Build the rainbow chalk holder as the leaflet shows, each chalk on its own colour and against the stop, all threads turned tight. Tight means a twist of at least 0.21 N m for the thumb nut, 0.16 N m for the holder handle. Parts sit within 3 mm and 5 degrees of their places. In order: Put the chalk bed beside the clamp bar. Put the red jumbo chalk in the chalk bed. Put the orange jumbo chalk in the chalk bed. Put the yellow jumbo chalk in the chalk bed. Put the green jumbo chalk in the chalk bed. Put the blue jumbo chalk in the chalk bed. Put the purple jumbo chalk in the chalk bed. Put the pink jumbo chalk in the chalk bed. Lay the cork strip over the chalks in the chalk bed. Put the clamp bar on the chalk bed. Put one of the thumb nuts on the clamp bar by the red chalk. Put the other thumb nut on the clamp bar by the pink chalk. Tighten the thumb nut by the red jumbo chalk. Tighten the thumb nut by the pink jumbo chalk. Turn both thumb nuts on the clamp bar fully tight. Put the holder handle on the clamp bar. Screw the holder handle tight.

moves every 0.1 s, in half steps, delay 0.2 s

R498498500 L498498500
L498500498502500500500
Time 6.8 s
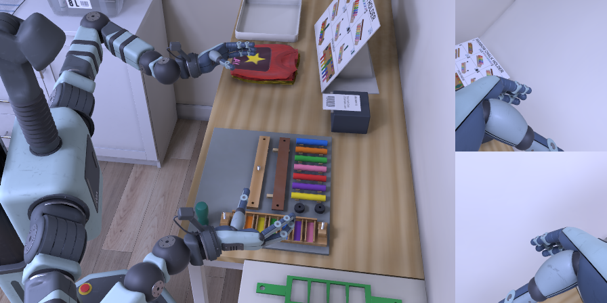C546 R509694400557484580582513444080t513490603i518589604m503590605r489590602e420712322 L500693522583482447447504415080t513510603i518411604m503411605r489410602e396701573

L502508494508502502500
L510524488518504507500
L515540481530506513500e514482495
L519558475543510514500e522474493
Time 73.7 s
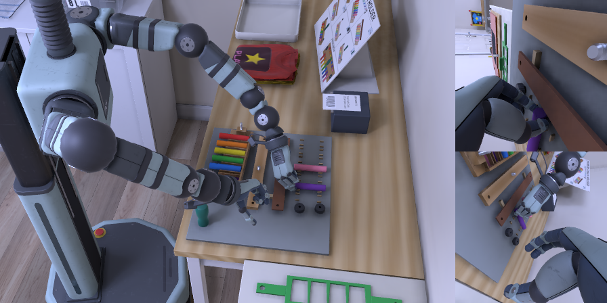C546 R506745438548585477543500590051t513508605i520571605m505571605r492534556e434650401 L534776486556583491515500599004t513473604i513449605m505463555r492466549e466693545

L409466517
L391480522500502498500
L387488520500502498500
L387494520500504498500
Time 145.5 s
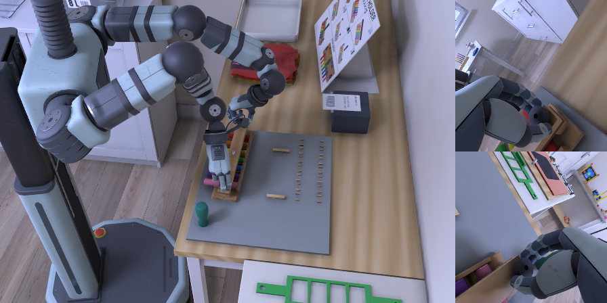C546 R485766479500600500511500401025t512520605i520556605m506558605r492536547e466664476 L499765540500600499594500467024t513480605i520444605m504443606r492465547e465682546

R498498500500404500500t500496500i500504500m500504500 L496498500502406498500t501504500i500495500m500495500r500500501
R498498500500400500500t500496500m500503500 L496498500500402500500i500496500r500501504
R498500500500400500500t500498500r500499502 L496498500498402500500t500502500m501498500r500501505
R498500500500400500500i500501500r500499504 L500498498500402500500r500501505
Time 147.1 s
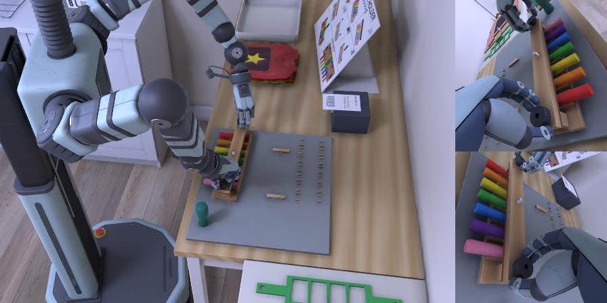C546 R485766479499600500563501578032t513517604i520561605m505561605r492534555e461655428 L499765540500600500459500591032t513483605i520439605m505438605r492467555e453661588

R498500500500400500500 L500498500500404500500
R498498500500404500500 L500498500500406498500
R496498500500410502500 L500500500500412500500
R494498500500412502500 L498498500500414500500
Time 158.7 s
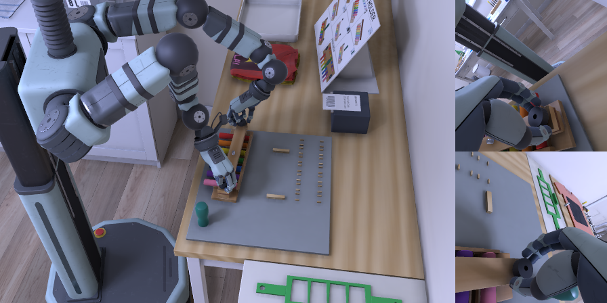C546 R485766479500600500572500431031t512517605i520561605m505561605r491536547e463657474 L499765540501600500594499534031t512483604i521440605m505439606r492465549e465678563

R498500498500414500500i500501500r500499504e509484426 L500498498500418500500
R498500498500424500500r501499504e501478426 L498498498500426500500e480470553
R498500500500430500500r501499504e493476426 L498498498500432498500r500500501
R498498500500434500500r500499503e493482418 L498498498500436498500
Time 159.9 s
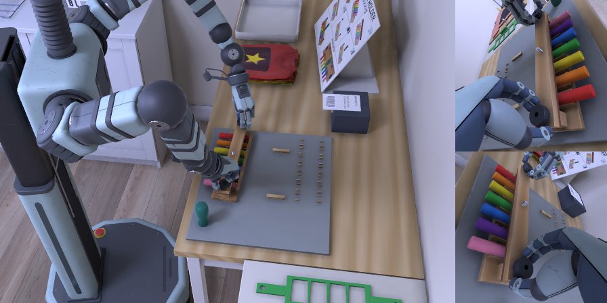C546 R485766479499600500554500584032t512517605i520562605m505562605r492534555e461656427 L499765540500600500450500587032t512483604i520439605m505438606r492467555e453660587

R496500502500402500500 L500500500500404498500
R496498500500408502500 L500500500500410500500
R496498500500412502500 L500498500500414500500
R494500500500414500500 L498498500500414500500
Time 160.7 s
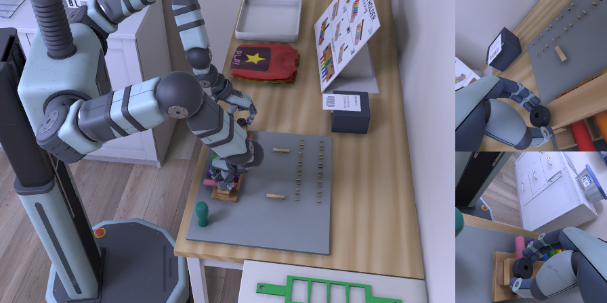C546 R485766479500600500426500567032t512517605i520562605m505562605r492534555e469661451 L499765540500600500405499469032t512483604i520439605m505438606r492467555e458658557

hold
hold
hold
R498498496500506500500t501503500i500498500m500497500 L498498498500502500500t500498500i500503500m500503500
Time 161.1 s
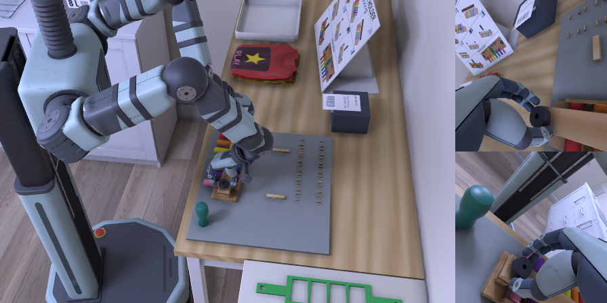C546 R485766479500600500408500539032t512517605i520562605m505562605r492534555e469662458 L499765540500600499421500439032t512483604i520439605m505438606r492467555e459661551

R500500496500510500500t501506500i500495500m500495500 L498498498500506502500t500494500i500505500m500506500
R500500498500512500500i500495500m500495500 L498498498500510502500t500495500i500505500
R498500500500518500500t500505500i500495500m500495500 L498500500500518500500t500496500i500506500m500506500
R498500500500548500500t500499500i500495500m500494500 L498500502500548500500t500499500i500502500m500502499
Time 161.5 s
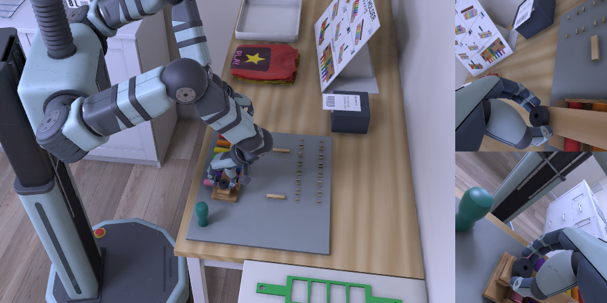C546 R485766479500600500410500544025t513520605i520558605m505558605r492534555e469662456 L499765539500600499419499441025t513480604i520442605m505442606r492467555e459660552

R498500500500580500500t501505499i500498500m500498499 L498500500500580500500t500493498i500503499m500504498r500500499e493484578
R498500500500592500500t502513496i499496498m500495497r500500498 L496500500498590500500t501486496i499505498m500506497r500500498
R500500500500590498500t503520494i499493497m500492496e481490419 L498500502498588500500t500486496r500500497
R500498502500588498500t502515496i499494498m500492497r500500497 L498498502500588498500t500488497m500507498
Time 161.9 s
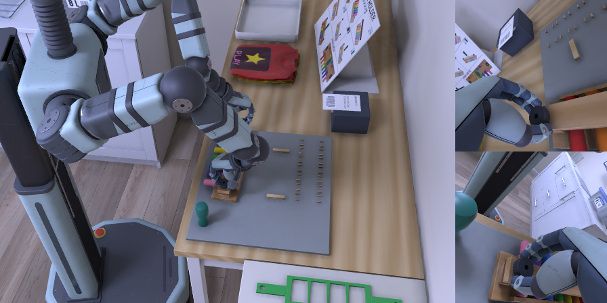C546 R485766479499600500436500577023t512521605i520556606m505557606r492534555e467660442 L499765539499600500402499480022t513479604i520444605m505444605r492467555e457657566

R498498502500588500500t501512497i499495499m499493498 L498498500500588498500t500486496i499507498m500508497r500500498
R498498500500592500500r500500498 L500498500498592500500t500484496i499508498r500500498
R500498500500596498500r500500498 L500498500498596500500t500483495m499509497r500500498
R500498500500598498500t502512497r500500498 L498498500500600500500r500500498
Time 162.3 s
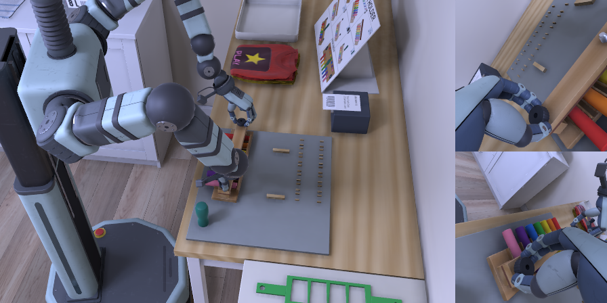C546 R485766479499600500499500600021t512523604i520556605m505557605r492534552e462657429 L499765540500600500410500544021t514478604i520445605m506444605r492466552e453659584

R500498500500598498500 L498498500500600500500t499483495r500500498
R500498500500592498500r500500498 L498498500500592500500
R500498500500580500500e512488550 L498498502498580500500t499486496i499507498m500507497r500499498
R500498500500572500500e514486568 L496498502500572500500t499488496i499506498
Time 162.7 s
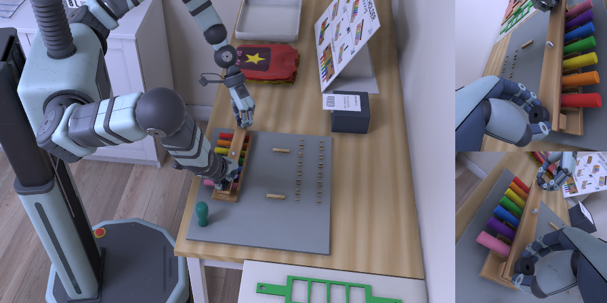C546 R485766479499600500566500575021t513523604i520556605m505557606r492534550e461655429 L499765540500600500463500593020t514477604i520444605m505444605r492466549e455663586

R500498498498568500500r500501498 L496498500500566500500t499489497
R498498498498564500500e508488608 L496498500500562500500t499490497r500499499
R498498500500564498500e509504592 L496498502500562500500
R498498500500566498500e509516588 L496498502500562500500t499488496i499507498r500499500
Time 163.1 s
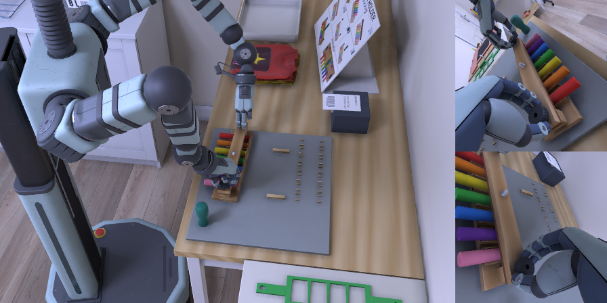C546 R485766479499600500595501532021t513523604i520556605m505557606r492535548e463652448 L499765540500600500515500599021t513477604i520444605m504444605r492465547e459668580

R500496498500570498500t500511497m500493497r500501500e507522584 L496498500500566500500t499489497i500506498
R502496496500574498500 L496498500500572500500m501507498
R500496496500584498500e500522564 L496498500502580500500
R498496496500594498500 L496498500502590500500i499505499
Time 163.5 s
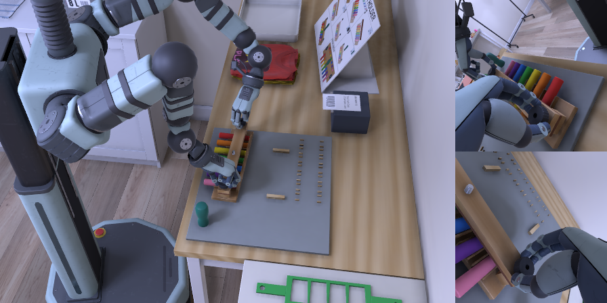C546 R485766479499600501599501483021t513523604i520556605m505557605r492536547e464655466 L499765540500600499560500580021t512478604i520444605m505444605r492464547e463674571

R498498496500600500500 L496498500500596500500
R498498496500602500500 L496498500500598500500
R496496496498600500500 L496498500502596500500
R496496498498598500500t501511497m500494498 L496498500502596500500t501490498m500507498
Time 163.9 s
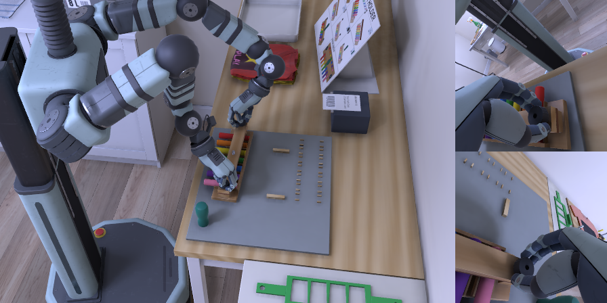C546 R485766479500600501564501424021t513522604i520556605m505557605r492536547e465660475 L499766540500600499597500524021t512478604i520445605m506443606r492464547e466681557

R496496498500572500500t500505499i500498499m500497499 L496498500500570502500t500495499i500502500m500503499
R496498498500532500500t501500500i500501500m500501500 L496496500500530502500t500499500i500499500m500499500
R498496498500502500500t501500500 L496496500500502500500t499500500
R496496500500486500500t501500500i500501500m500501500 L496498502500488498500i500499500m500499500
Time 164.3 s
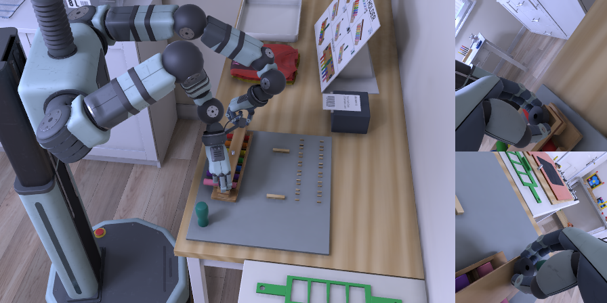C546 R485766479500600500510500400022t512521604i520555605m505557605r492536547e466665476 L499766540499600500594501466022t512479604i520445605m506443606r492464547e465683545

R498498500500458500500t500499500i500502500m500501500 L496498502500458498500t500500499i500499500m500499500
R498498500500424500500t500499500i500503500m500502500 L496498500500424500500t500501500i500498500m500498500
R498498500500404500500t499497500i500504500m500503500 L496498500500406500500t501503500i500496500m500497500
R498498502500400500500t499497499 L496498500500402500500t501503500i500497500
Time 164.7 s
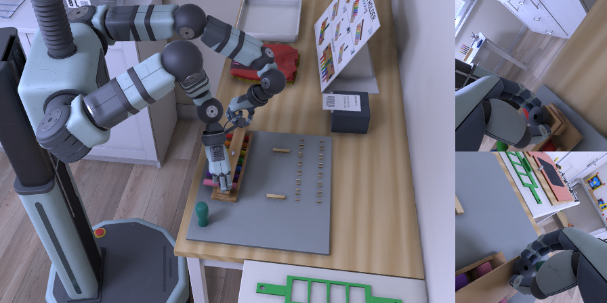C546 R485766479500600500531500405026t513519605i520557605m505558605r492536547e465661476 L499765540500600500599500486025t511480604i520443605m506441606r492464547e466682552

R498498500500400500500t499498500 L498498498500402500500i500498500m500497500r500501502
R498500498500400500500m500501500r500499504 L500498498500402500500i500499500m500499499r500501504
R498500498500408500500r500498505 L498498498500410498500i500499500r500502505
R498498500502420500500t500501500r500498506e507484420 L498498498500422498500i500499500r500501505
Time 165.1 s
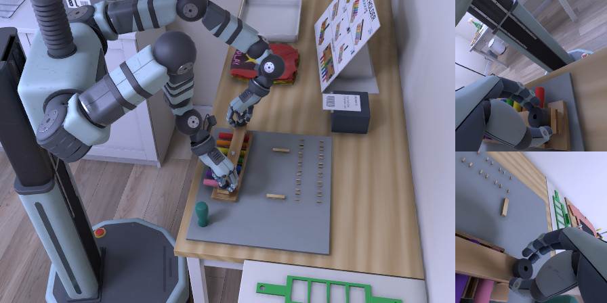C546 R485766479500600500588500452032t512516604i520561605m505561605r492536547e463656471 L499765540500600500582500557031t512483604i520440605m506438606r492465548e464676568

R498500500502428500500i500501500r500499504e499478420 L498498498500430500500r500500504
R498500498500432500500r500500503e493480424 L498498498500434500500
R498498500500436500500e493488414 L500498500500436500500
R498498502500436500500 L500498500500438500500r500500501
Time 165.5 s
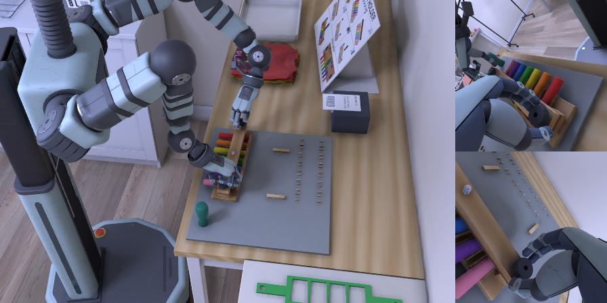C546 R485766479499600500600501509032t512517605i520561605m505561605r492534554e463651455 L499765540500600500537500593032t512483604i520439605m506438605r492466554e460669578

R498500502500432500500 L498498498500436500500
R498500500502424500500 L498498498500430498500
R498498500502418500500 L500498500502424498500
R498498502500410500500 L500498500502414500500
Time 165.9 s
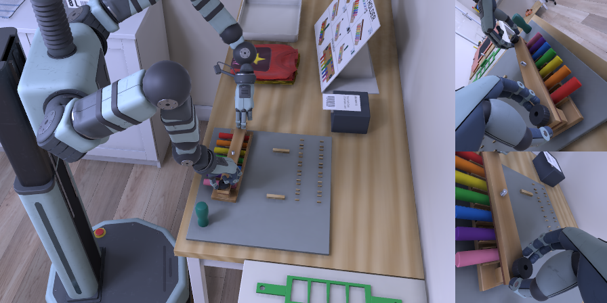C546 R485766479499600500584501555032t512517605i520562605m505561605r492534555e462654432 L499765540500600500488500599032t512483604i520439605m506438605r492466555e456663584

R498498502500404500500 L500500502500406500500
R496500502500400500500 L500500502500404498500
R496500500500400500500 L500498500500404498500
R496498500500404500500 L500498500500408500500
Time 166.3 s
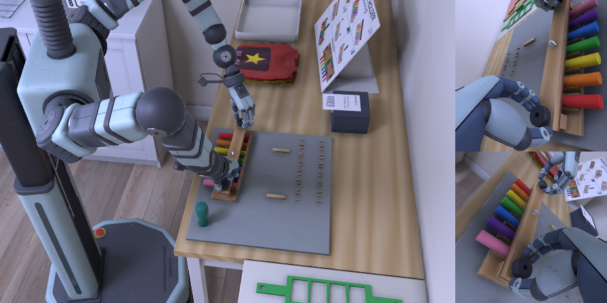C546 R485766479499600500531500595032t512517605i520562605m505561605r492534555e461657428 L499765540499600500430500571032t512483604i520439605m506438605r492466556e453658584

R496498500500410502500 L500498500500412500500
R496500500500412502500 L498498500502412498500
R496500500500414500500 L498498500502412498500
R496498500500412500500 L500500500500410500500
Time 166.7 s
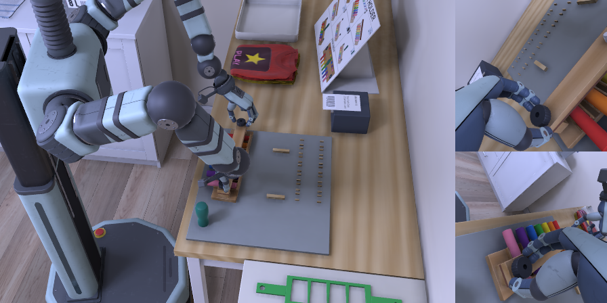C546 R485766479500600500461500592032t512517605i520562605m505561605r492534555e466659439 L499765540499600500401499511032t512483604i520439605m506438605r492466556e456655568

R496498502500406500500 L500500502500406500500e519536427
R496498504500424500500 L498500502500422500500
R498498502498462500500 L496500502500460500500
hold
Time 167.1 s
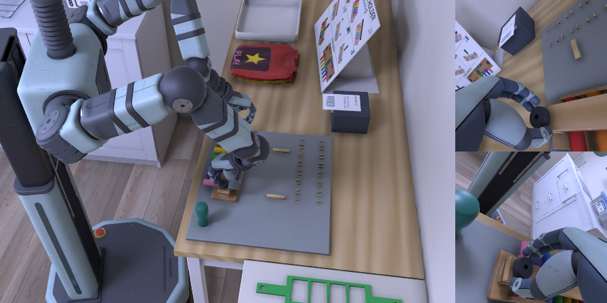C546 R485766479500600501412500548032t512517605i520562605m505561605r492534555e469662456 L499765539500600499415499447032t512483604i520439605m506438605r492466556e459660553

hold
hold
hold
R498500500500506500500t500502500i500499500m500498500 L498498500500502500500t501499500i500501500m500501500
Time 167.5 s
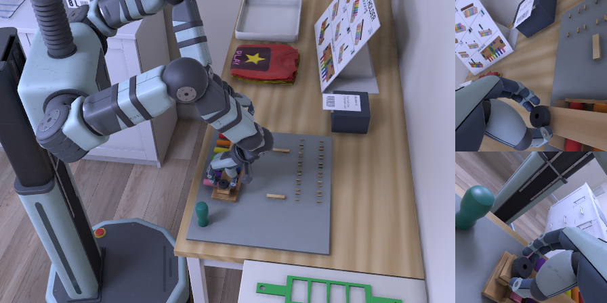C546 R485766479500600500408500539032t512517605i520562605m505561605r492534555e469662457 L499765540500600499421499439032t512483604i520439605m506438605r492466556e459661551

R498500500500510500500t500505500i500495500m500495500 L498498500500506498500t501496500i500505500m500505500
R498500500500512500500t500505500i500492500m500495500 L498498498500510498500t501492500m500508500
R498500500500518500500t500505500i500496500m500495500 L498500500500518500500i500505500m500505500
R498500500500550500500t500499500i500495500 L498500502500550500500t500502500i500505500
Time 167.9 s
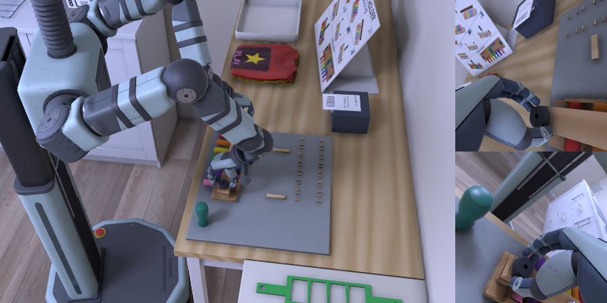C546 R485766479500600500410500544026t512520605i520559605m505558605r492534555e469662456 L499765540500600499419500441027t513481604i520442605m506441605r492466556e459660552

R498500500500580500500t501506499i499498500m500497499 L498502502500580500500t499500500i500503500m499501500
R498500500500590500500t502514496i499495498m500494497r500500498 L498500500500590500500t500492498i499502499m499503499r500500499
R500498500500590498500t503520494i499493497m500492496 L498498500500590500500t501485497i499505498m499507498r500500497e484496609
R498498502500588498500t503518495r500500498 L498498502500588500500t501481494i499508497m500509496
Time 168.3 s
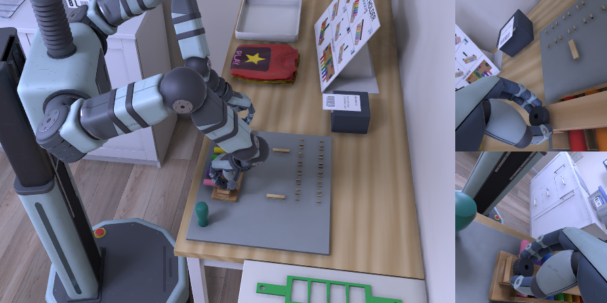C546 R485767479499600500437500577022t512521605i520556606m505556606r492534555e467660442 L499766540500600500402500481024t513481604i520445606m505444605r492466556e457657565

R498498502500586500500i499491498m500490497r500500498e478492439 L498498502498588500500t501482495r500500498
R498498500500588500500r500500498 L498498500498590500500i498509498m500509497r500500498
R500498500500592498500m499491497r500500498 L498496500498596498500t500483495r500500498
R500498500500598498500 L498496500500602498500t500485496i499508498m500508497r500500498
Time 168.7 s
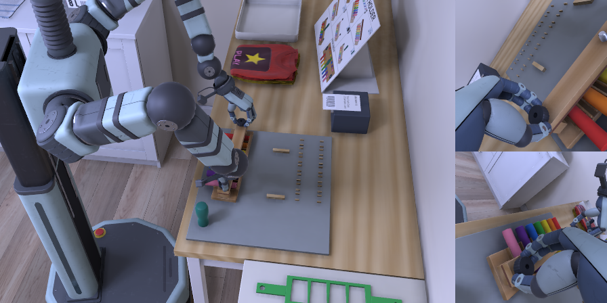C546 R485767479499600500498500600020t512523604i521555605m506556605r492534552e462657429 L499766540500600500410500545020t514478604i520445605m505445605r492466553e454659584

R500498500500600498500t502518494r500500498 L498498500500602500500t500484495i499509497r500500498
R500498498500594498500 L498498500500594500500t499483495m500509496r500500498
R502498498500582500500e512490544 L498498500500582500500r500500498
R500498498498572500500i498491497r500501498 L496498500500574500500r500499498
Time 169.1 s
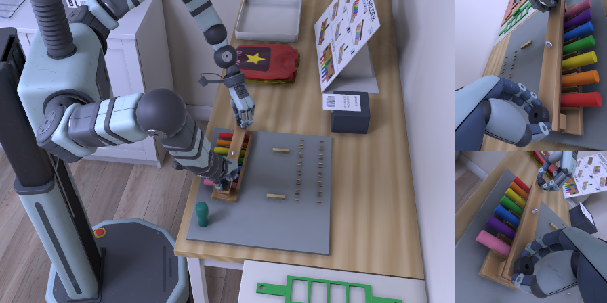C546 R485766479499600500565500576020t513523604i521555605m505556605r492534550e461655429 L499766540500600500464500593020t514478604i520445605m505445605r492466550e455663586

R500498498498566500500 L496498500500568500500
R498498500500564498500 L496496502500564500500t499489497i499506498m500506498
R500498500500562498500e499492626 L496496502500560500500t499487496i499508498m500508497r499499499
R498498500500564500500t502517495r500501499e498506606 L496498500500562500500t499484495i499509497m500509496
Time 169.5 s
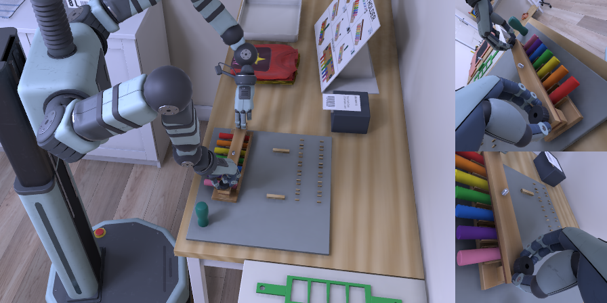C546 R485766479499600500595501532020t513523604i521556605m505556605r492535548e463651449 L499766540501600500518500598020t513478604i520445605m505445605r492465548e460668579

R500496498500572500500e497518590 L496498500500570500500t499488497i499508498m501508497
R500496496500580498500e495520582 L496498498502576500500t498489497i499507498m501507497
R500496496500588498500 L496498498502584500500t498487496m500508497
R500496496500596498500 L496498500500594500500t499485496i498508498
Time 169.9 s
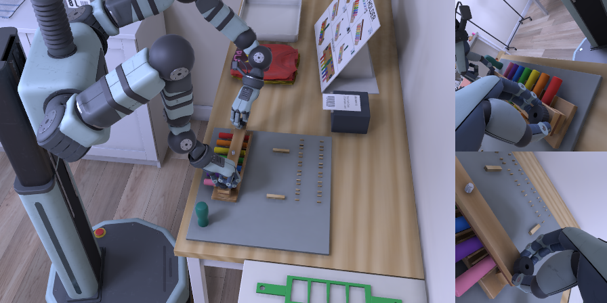C546 R485766479499600500599501484020t512523604i521555605m505556605r492536547e462654470 L499766540501600499563500577020t513478604i520445605m505445605r491464547e464674570

R500496496500600498500e505526528 L496498500500598502500t499483495i498509497m500510496
R498498496500602500500 L496498500502600500500i499508498
R496498496500602500500t506518494 L496498498502600500500i499507498
R496496496500600500500 L496498498502598500500t496482494
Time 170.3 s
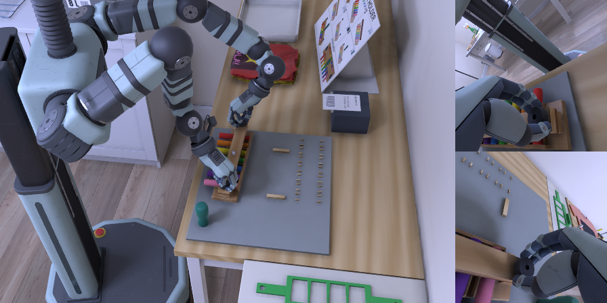C546 R485766479500600501564501423020t509522604i520554605m505556605r492536547e463659478 L499766540500600499598500518020t515478604i519447605m505445605r491464547e466681555

R496496498500570500500 L496496500500570500500
R496498500500530500500t508518495i498494499m500489496 L496496498500530500500
Lt494484495i500503499
Rm500487495
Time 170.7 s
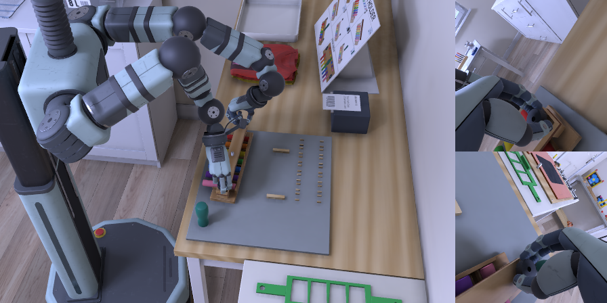C546 R485766478500600500510500400019t510524604i520552604m505558606r492536547e465663478 L499766540500600500591500460017t516477604i519449604m505445605r491464547e464683542

hold
Rt500511496 Lt496486496i500502500
R498498500500500500500t500505498i500498499m500494498 L496498500500502500500t497493499i500501500m500504499e504516510
R498498500500502500500t499500500i500501500m499500500 L496496500t500501500i499500500m500500501
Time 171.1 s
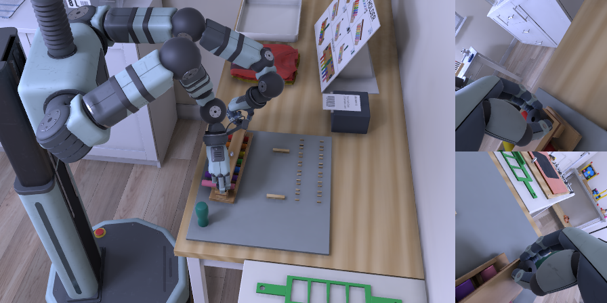C546 R485766478500600500508500400015t516527604i519552605m505558606r492536547e465663478 L499766540500600500591500459017t516477604i520449604m505445605r491464547e464683542

R498498502500498500500t500499500m500501500 L496496500500496500500i500499500m500499500
R496498500500488500500i500501500m500501500 L496498500500488500500
R496498500500458500500t500499500i500501500e496490498 L496498500500458500500t499500499i500499499m500499499
R498496500500422500500t500498500i500502500m500501500 L496498500500420498500t499501500i500498500m500498500
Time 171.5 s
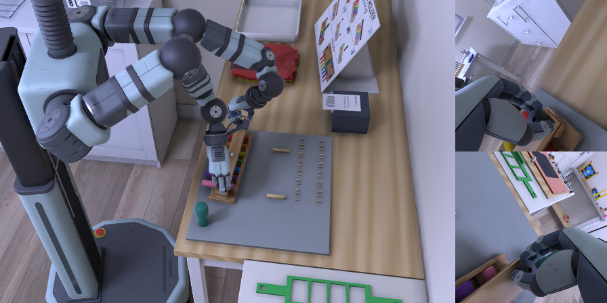C546 R485766478500600500510500400019t515525604i519553605m505560606r492536547e465663478 L499765540500600500592500461021t517479604i520448605m505443606r491464547e465684544

R498496500500402500500t499494500i500506500m500505499r500499501 L496498500500398498500t499506500i500493500m500494500r500501501
R498498500500398500500t497491500i500507500m500504499r500499504 L496498500500394500500t498505501i500490501m500494500r500501504
R498500500500400500500t496492500i500506500m500501499r500499504 L498498500500394500500t498503500i500493500
R500500498500400500500t498496501r500499505 L498498498500394498500t498501500i500497501m500499500r501501505
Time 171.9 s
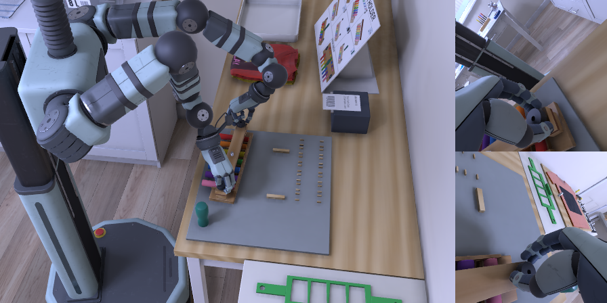C546 R485766479500600500564500423027t516521604i519558605m505563606r492535547e462657477 L498765540500600500598500520028t516482604i520443604m505439606r491465548e466681560

R500498498500408500500t499499500r500499505 L498498498500404498500t498500500m500501500r501501504
R498498498502420500500t500501500e509484420 L498498498498418500500r500501504
R498500498502428500500e501480424 L500498498498428500500
R498500498500432500500e497482426 L500498498500430498500
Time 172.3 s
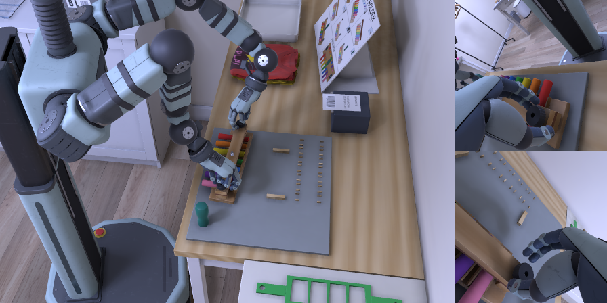C546 R485766479499600500599501483035t513515604i519562605m505563605r492534554e463653465 L498765540500600500558500582034t513484605i520438606m505436605r492466553e462672572

R500498500500434500500t499502500e497488424 L500498500500432498500
R500498500500436500500t498502500e497496430 L500498500500434500500
R502498500500456498500e498500458 L500498498500426500500
R502498500502484498500 L500500500500408500500
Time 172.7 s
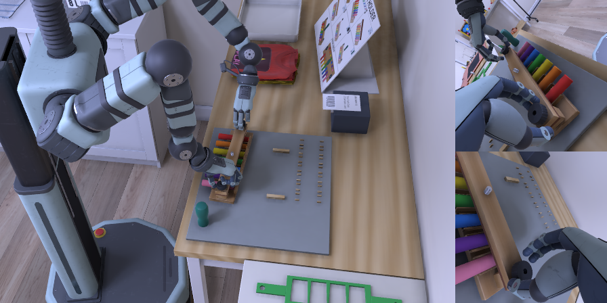C546 R485766479499600500595501532035t513515604i519562605m505563605r492534555e462650450 L499765540500600500509500600034t513484605i520438606m505437606r491466555e458665580

R500498502502500500500t499502500 L498500502500398498500
L498498502500394498500
L500498500500396500500
Rt501502500 L502498498502400500500
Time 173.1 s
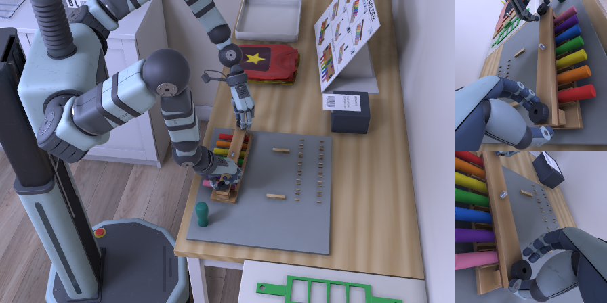C546 R485766479500600500590500543034t511516604i519562605m505563605r492534555e462650448 L499765540500600500442500582034t513484605i520438606m505437605r491466555e454658583

L502498498502404498500
Rt502502500 L500498500500410498500
L498498500500414500500
L498500500500410500500
